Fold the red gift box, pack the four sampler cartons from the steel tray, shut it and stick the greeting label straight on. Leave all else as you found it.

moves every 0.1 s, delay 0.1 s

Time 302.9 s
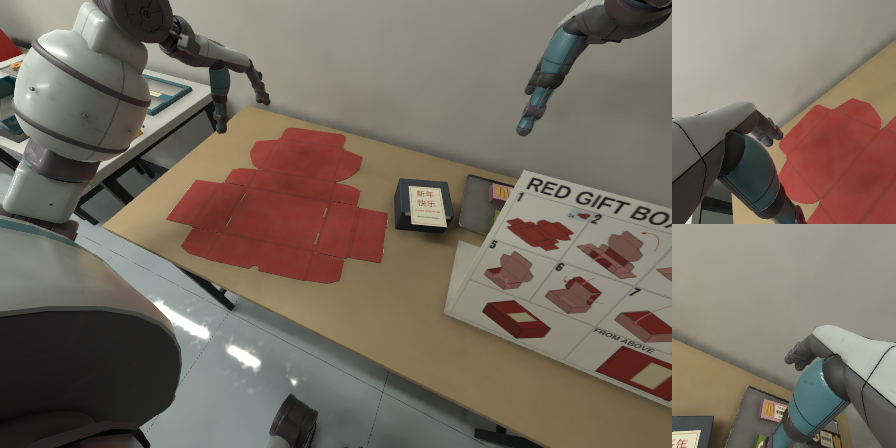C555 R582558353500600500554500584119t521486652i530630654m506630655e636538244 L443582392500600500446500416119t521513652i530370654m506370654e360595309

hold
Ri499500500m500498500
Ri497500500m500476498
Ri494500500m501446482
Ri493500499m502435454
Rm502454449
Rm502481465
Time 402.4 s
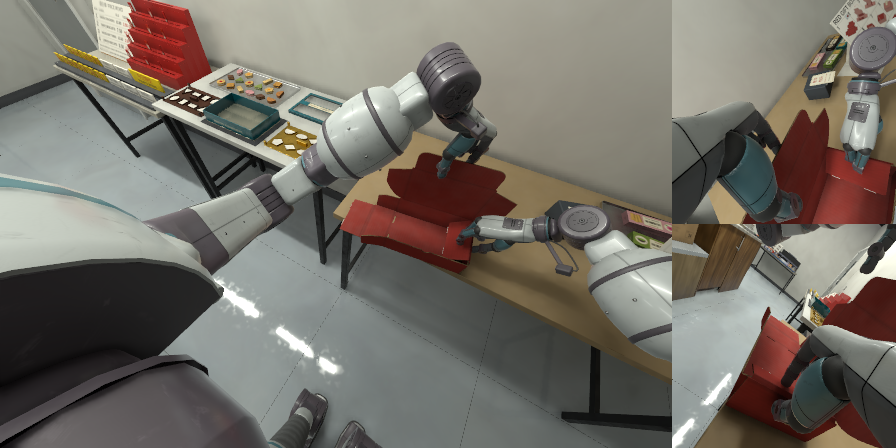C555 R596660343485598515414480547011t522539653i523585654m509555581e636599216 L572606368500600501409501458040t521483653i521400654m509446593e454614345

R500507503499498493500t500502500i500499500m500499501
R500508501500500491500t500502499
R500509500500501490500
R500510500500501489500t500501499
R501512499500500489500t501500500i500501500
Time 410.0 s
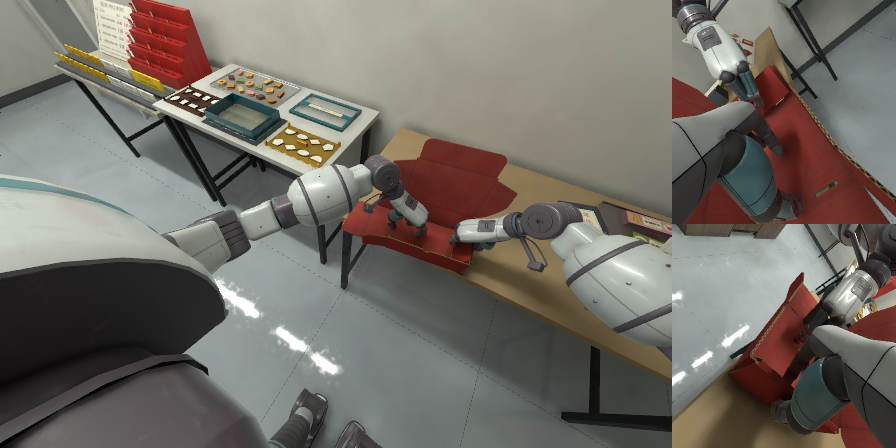C555 R598667348522595521409512540009t523540652i523584654m509555580e638594223 L556673367507599513409501541039t521483653i521400654m509446593e428627332

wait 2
R502508501 Lt504500500
R502509501 L500513500
R502511501 L500502500i501496500
L500488501499499502500t503502501i501494500
R503511501t502528490i504474492m500501499 L499474503497493502500t502506501i501491500
L496464507494487502500t498509500
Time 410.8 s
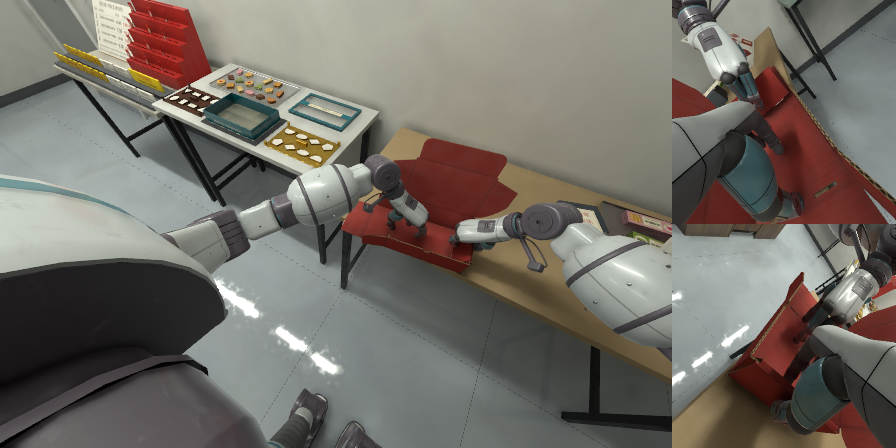C555 R597667347522595521409512540009t523540652i523584654m509555579e638594222 L555671366506599512409500541042t525483653i522397655m509446593e427626332

L492467507492484502500t497510500i499494500
L491470508492483502500t497511500i499494500
L489478508493482502500t498511500i499492500
L487484509495481502500t500511499i500490499
L484491509496481501500t500510499i500490499
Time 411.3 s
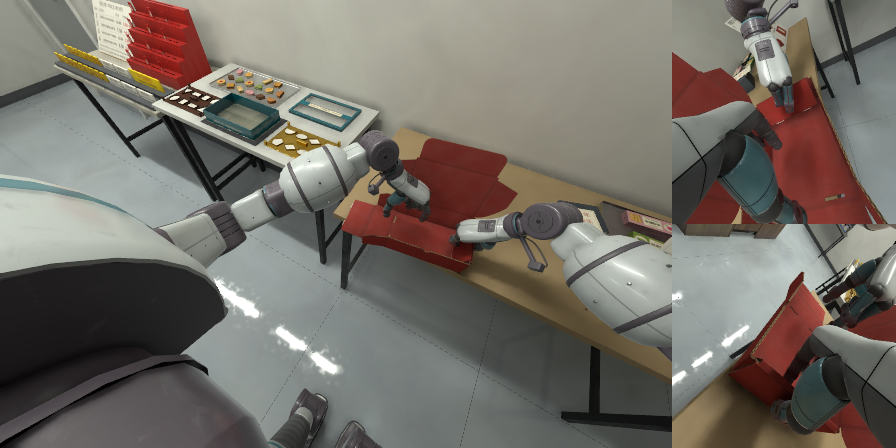C555 R598667347522595521409512540009t523540652i523583654m509556578e638594222 L551655369501600502401501515063t521499654i521385655m509446593e424623334

L482493509496481501500t500510499i500490499
L482496509496481501500t500508499i500493499
L482497510497481501500
L481499510498481501500
L481498509498481501500
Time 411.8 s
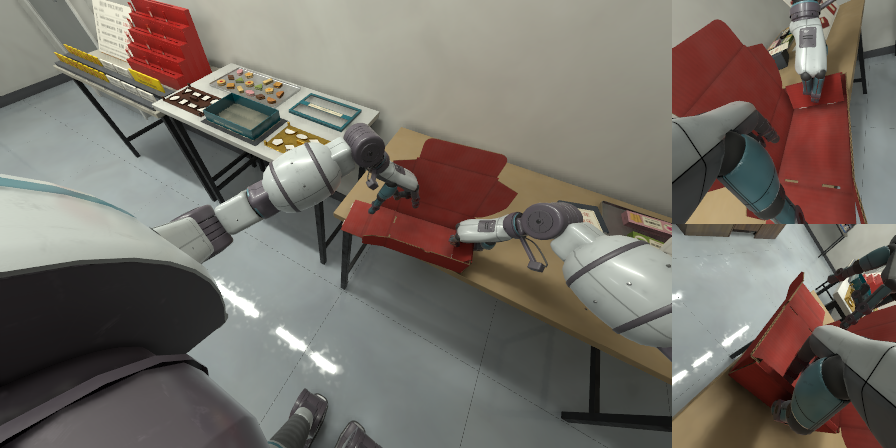C555 R598667347522595521409512540009t522540652i523583654m509556578e638594222 L541650374500600495402499478084t521513652i521371653m509446593e414624330

L482498509497481501500
L482499509497481500500
L483500510497481500500
L484500509498481501500
L486501508497481501500
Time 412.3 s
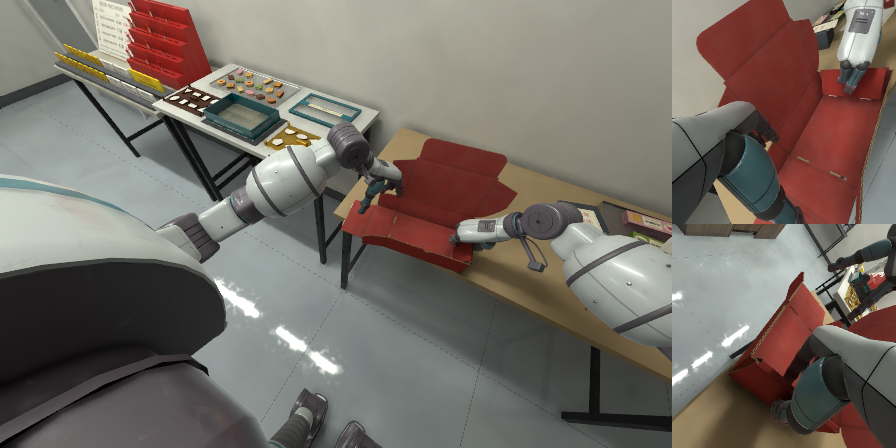C555 R598667347522595521409512540009t522540652i523583654m509556578e638594222 L532648378502600491414497449085t521514652i521371653m509446593e409626326

L488502507497481500500
L490504506497481500500
L491505506497481500500
L493506505497481499500
L494506505497482499500
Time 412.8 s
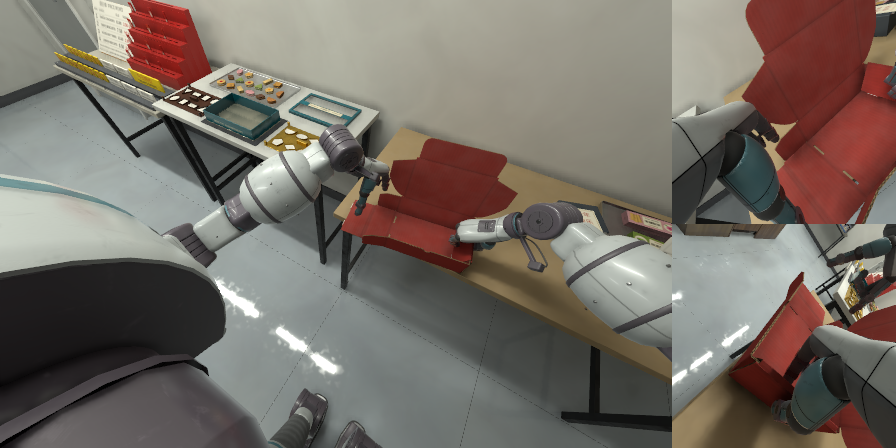C555 R598667347522595521409512540009t522540652i523583654m509556578e638594222 L526649381507599486438493422085t521514652i521371653m509446593e408630320

L495507504496482499500
L495508505496481499500
L496508505496481499500
L497508503497483500500
L498506502498489500500
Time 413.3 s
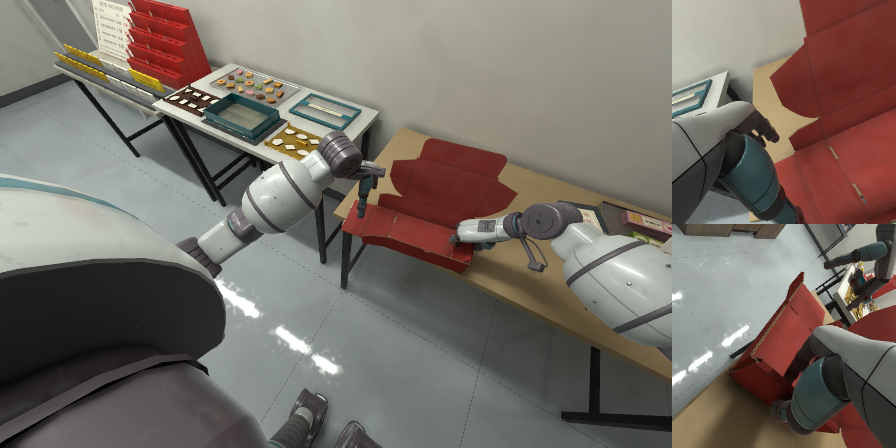C555 R598667347522595521409512540009t522540652i523583654m509556578e638594222 L523651383516597483467489406085t521514652i521371653m509446593e412636314

hold
R501511500
hold
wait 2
L501502502
L502502503
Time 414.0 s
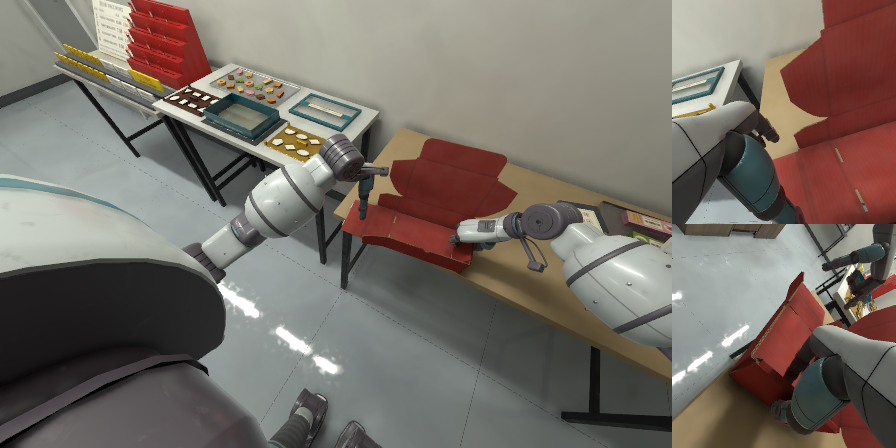C555 R598667347522595521409512540009t522540652i523583654m509556578e638594222 L523652383517597483473488404085t521514652i521371653m509446593e412636313

hold
hold
L501502501
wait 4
Li500499500
Lt500503499i501496499m500499503
Lt500512495i503486494m499490520
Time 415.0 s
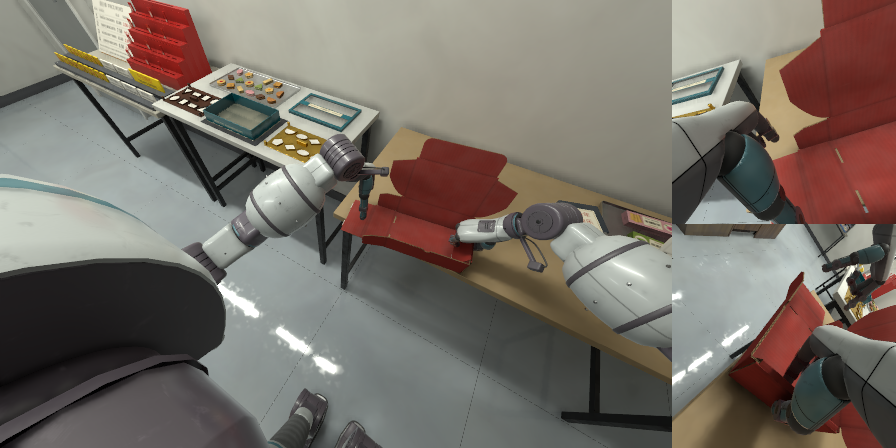C555 R598667347522595521409512541009t522540652i523583654m509556578e638594222 L523652383517597483473488405085t521514652i521370652m509446593e413636313

Lt498521488i506478486m497453544
Lt500524483i507475480m496412537
Lt497518485m498414516
Lt501509491i503491490m502448496
Lt501504494m501478492
